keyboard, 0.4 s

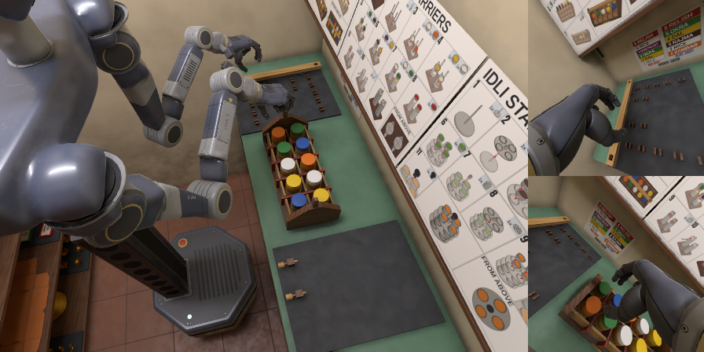R -7 741 698, 13 99 6, 89 -14 42, 51, tips 15 14 124, 24 80 126, 6 80 125, -10 40 66, -22 39 60. L -94 753 945, 25 96 10, -72 25 -65, 45, tips 15 -17 124, 24 -77 125, 6 -77 125, -10 -41 66, -22 -39 59. Base. Camera 944, -5 85 52, 100 6 0

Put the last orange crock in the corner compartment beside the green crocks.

R> d7 f8 s22 e16 z7 thumb 0 -2 0 index 0 2 0 middle 1 2 0
